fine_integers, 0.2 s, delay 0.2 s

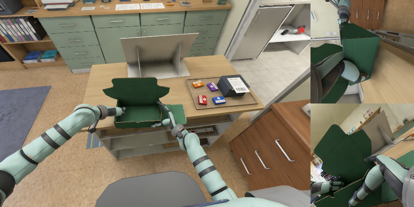R 429 -59 917, 34 94 -2, 93 -33 15, 81, tips 3 -18 99, 19 103 97, 10 110 99. L 503 118 882, 68 -4 -73, 5 100 -1, 5, tips 10 -29 104, 18 -46 104, 3 -47 105. Base. Head -8 50. Camera 90 -11 1452, 60 -9 -79, -14 -99 1
42916,-5868,91736,-14226,-11684,-15552,8060,288,-1760,9914,1927,10332,9703,1003,11019,9931,50286,11800,88192,544,23865,-351,504,992,-2882,10379,1795,-4638,10372,299,-4655,10503,0,0,0,-1384,8709

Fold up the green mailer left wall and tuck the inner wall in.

42975,-5993,91439,-14233,-11473,-15318,8060,88,-1760,9814,1957,10316,9641,769,11016,9927,50088,11840,86997,718,23480,-578,0,1366,-4143,9991,1767,-4311,10259,338,-4106,10277,5,-3,-1,-1369,8702
